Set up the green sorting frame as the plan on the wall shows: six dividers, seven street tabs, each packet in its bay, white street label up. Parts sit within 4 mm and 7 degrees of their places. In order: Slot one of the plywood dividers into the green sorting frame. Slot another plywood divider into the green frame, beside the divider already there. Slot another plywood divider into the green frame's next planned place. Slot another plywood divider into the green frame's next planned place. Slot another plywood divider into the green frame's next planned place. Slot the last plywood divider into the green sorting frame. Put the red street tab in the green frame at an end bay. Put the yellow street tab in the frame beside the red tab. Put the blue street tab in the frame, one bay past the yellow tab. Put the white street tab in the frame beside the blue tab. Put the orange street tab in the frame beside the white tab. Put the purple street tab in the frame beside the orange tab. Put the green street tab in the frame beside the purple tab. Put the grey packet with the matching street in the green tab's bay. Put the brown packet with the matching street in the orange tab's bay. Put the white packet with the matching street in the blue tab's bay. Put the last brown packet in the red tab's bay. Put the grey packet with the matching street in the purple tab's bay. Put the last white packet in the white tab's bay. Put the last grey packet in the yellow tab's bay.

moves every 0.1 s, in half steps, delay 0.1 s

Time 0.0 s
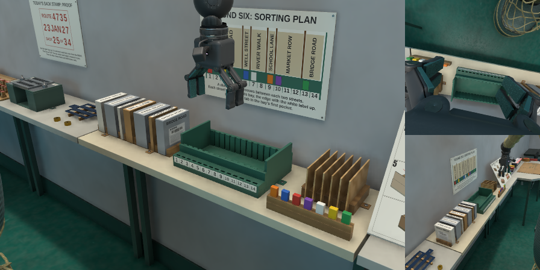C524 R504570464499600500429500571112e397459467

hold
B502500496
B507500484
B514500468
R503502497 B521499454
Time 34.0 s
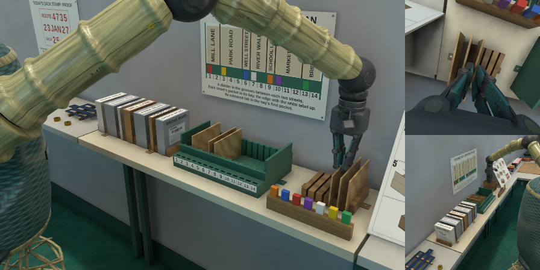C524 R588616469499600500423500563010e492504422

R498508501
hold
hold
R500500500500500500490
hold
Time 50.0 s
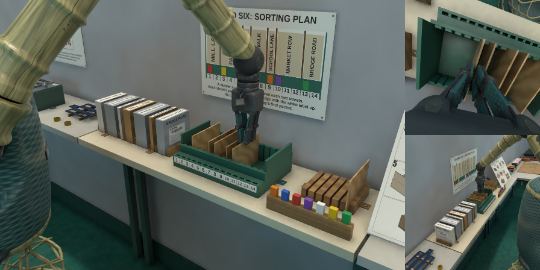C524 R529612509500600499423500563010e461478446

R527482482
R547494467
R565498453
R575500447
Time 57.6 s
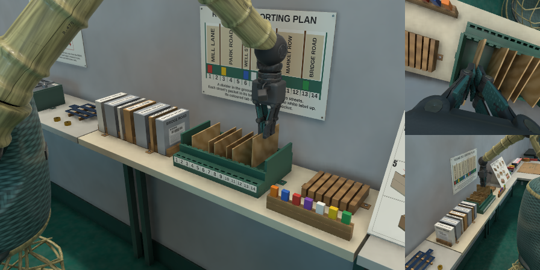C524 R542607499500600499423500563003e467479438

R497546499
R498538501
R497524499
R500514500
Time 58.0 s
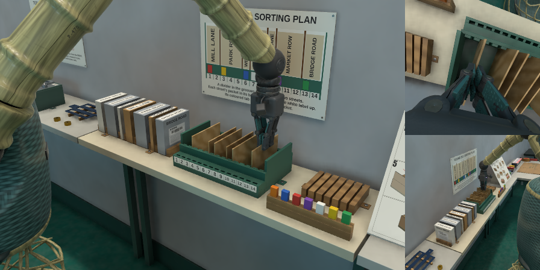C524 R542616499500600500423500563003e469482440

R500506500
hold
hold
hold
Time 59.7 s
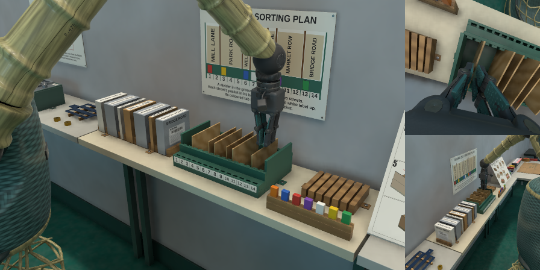C524 R542610497500600502419499558010e469480433

R508500462512468502508
R510500461513466501500
R511498459513466501500
R511498459514464503500
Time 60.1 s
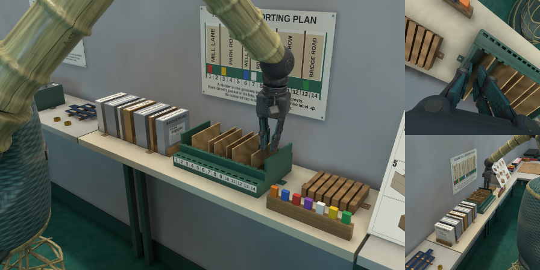C524 R544610489497599511407494537018e475482414

R509500459514464503500
R510500457513466501500
R508500458513464501500
R509498459514464503500
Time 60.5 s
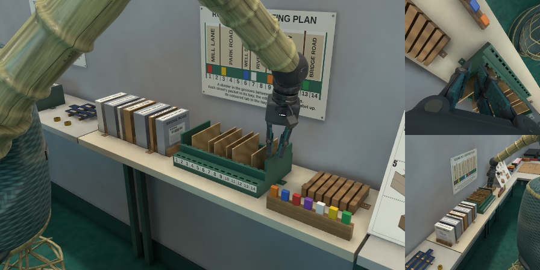C524 R546610479492598520401490510018e481489394

R511500459514466503500
R511500459513464501500
R509500459512464502500
R509498459512464502500
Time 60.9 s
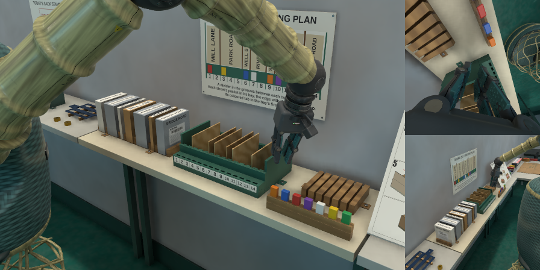C524 R549610470485595526402489481018e485499377

R509500459514466503500
R508500458514466503500
R508500458514464503500
R509500459513464501500
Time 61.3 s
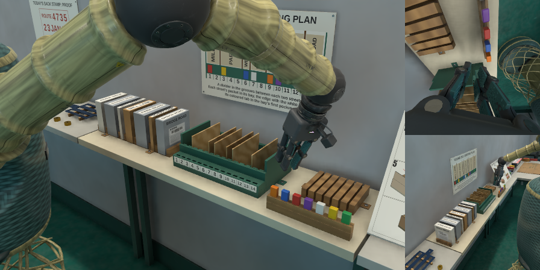C524 R550610462477592530410491458018e487506367

R507500460513464501500
R509500459512466502500
R508504462512468502500
R506512467510472502500
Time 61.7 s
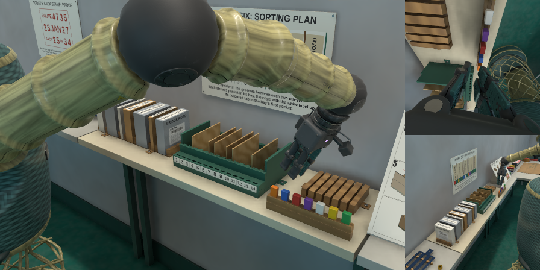C524 R553610452466589532426496432018e489517357

R503516477507480501500
R504520488504488500500
R500516496503494501500
hold
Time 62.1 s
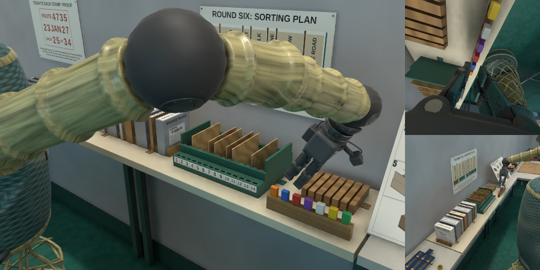C524 R554614447461587531436499423018e491522355

hold
hold
hold
R500500500
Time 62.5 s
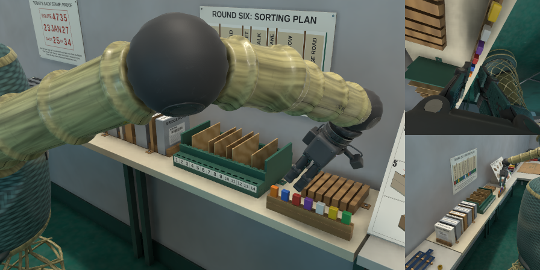C524 R554615447461586531437499423018e491522355

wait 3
R499506503
R497514503
R496522502
R498526501
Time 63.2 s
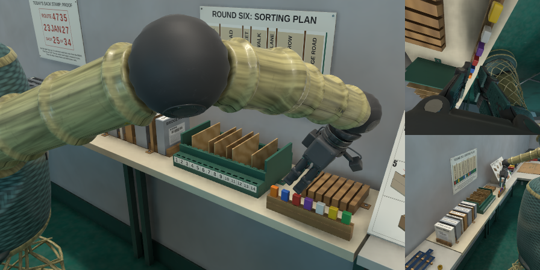C524 R553617447461586531437499423018e492523356

R498528501e508518499
R498526501
R500516500
hold
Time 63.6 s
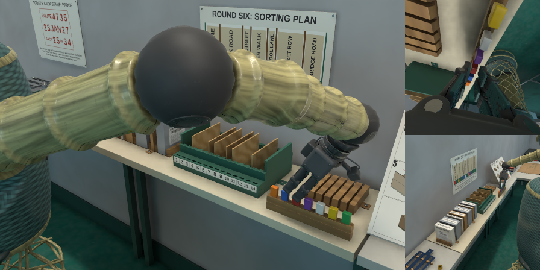C524 R554623447461586531437499423018e493526356

hold
R498500501500498500482
R498500501
hold
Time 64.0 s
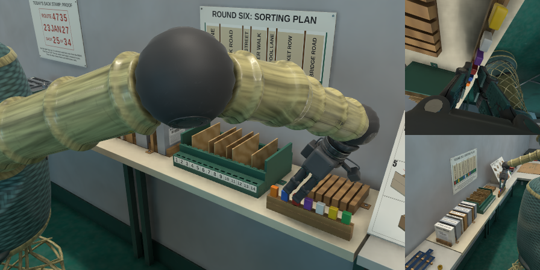C524 R553623447460586531437499422011e493526356

hold
R498496501
R500488500
R500474500
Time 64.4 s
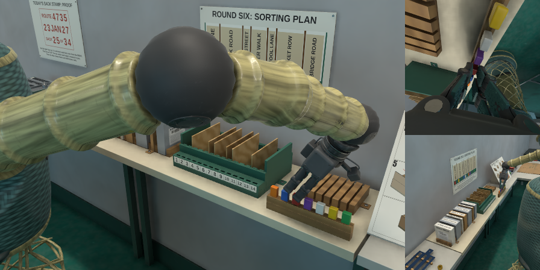C524 R553622447460586531437499422011e493526356

R499454503
R497440503
R490446508
R480460519
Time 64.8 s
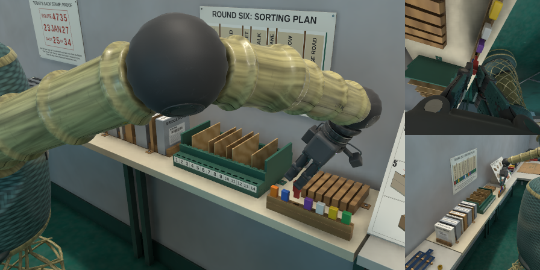C524 R553611448461586531437499422011e490521355

R458480539
R439490558
R425496570
R420498574
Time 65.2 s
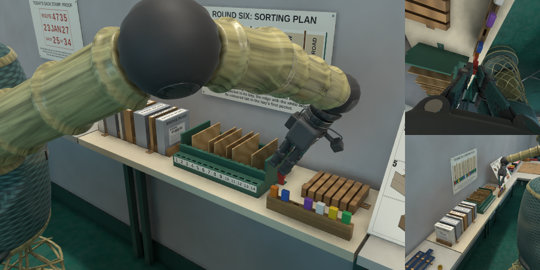C524 R541608459460587531437499422011e489516358

R420498574e497480519
R418498575e498480522
R418500575e500478530
R417500576e500476537
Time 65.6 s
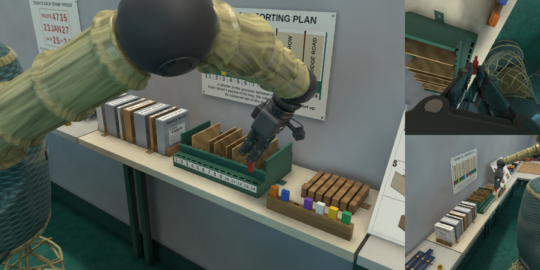C524 R523608475460587531437499422011e488510364

R418498575e502476540
R421498576e501476545
R419498577e501476549
R418500575e501476554
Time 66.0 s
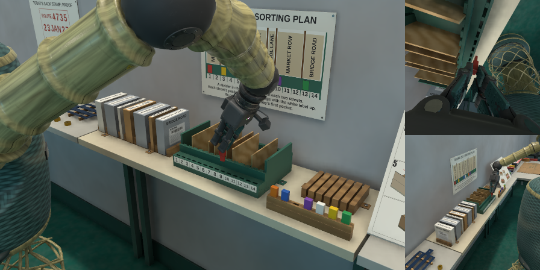C524 R505608492461587531437499422011e488505374

R418498575e500476558
R419500577e500476563
R417502578e498478568
R418504575e498482568
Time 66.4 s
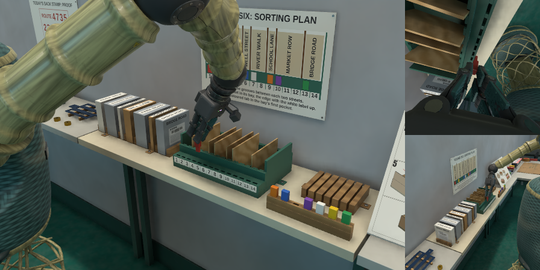C524 R487608508460587531437499422011e488499388

R433518562
R450530547
R474532526
R489526511
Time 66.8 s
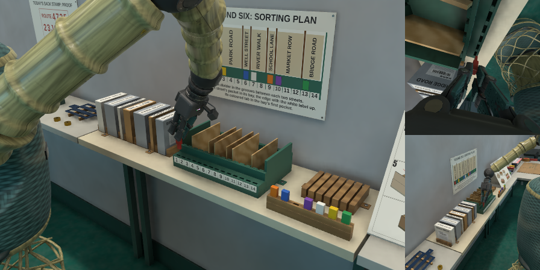C524 R476614518460587531437499422011e489498400

R497514503
R500506500
R500502500
hold
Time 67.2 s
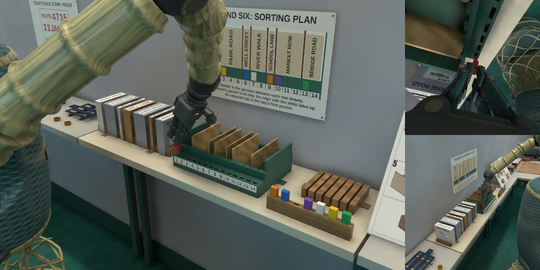C524 R476616519460586531437499422011e490499401

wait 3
R502506499
R503512501
R501514502
R497512503
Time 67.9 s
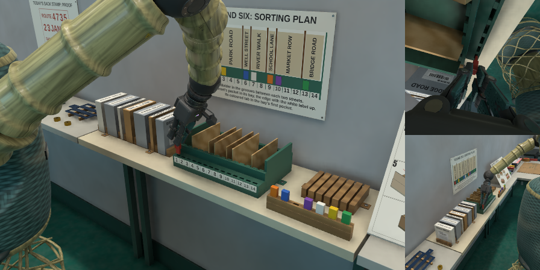C524 R476618519460586531437499422011e491500402

R498510501
R500510500
hold
hold
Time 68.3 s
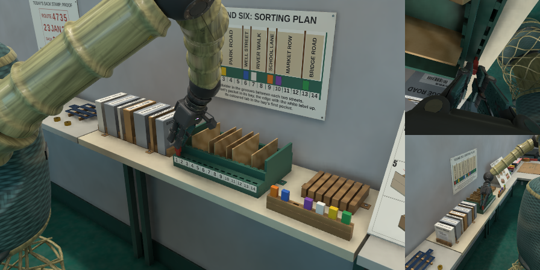C524 R476620519460586531437499422011e491501403

R500498500
hold
hold
hold
R500506500
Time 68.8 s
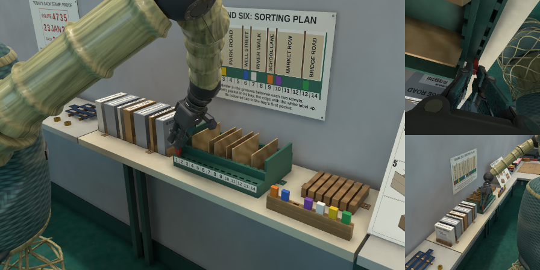C524 R476620519460586531437499422011e491501402

R500514500
R500514500
R500510500498500501510
R500504500498500501507
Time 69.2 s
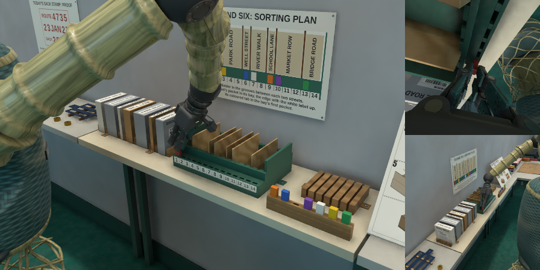C524 R476622519460586531437499422012e492503403

R498502501
hold
R500498500
R500488500
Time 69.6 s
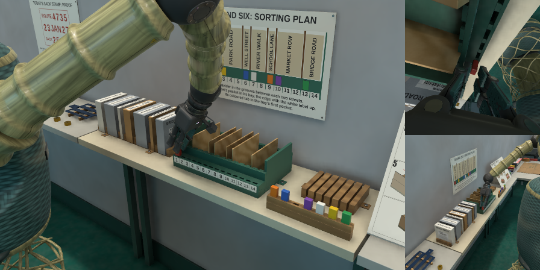C524 R476623519460586531437498422018e492503404

R500476500
R500468500
R505468496
R519478483
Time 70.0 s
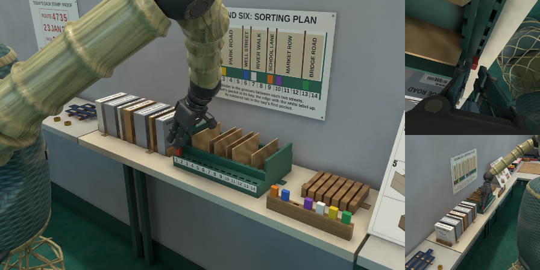C524 R476617519460586531437499422018e490500401

R538488467
R557496448
R573500435
R579502428
